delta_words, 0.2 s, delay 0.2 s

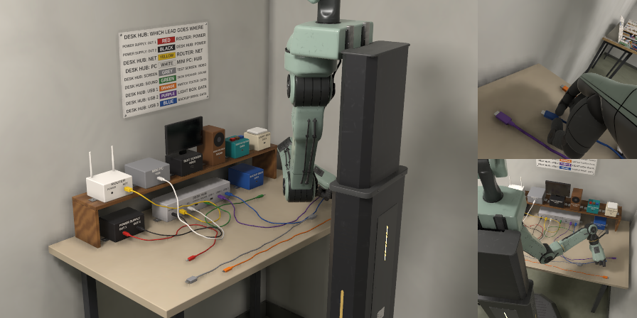R 334 961 2388, 13 95 28, 91 0 -42, 0, tips 22 42 128, 24 68 131, 8 53 76, -13 51 68. Base. Camera 1760, 0 32 95, 100 0 0

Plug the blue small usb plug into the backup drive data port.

R left 36 up 13 away 20 ccw 12t501510495i502490494m500500499r500500499 B500500500
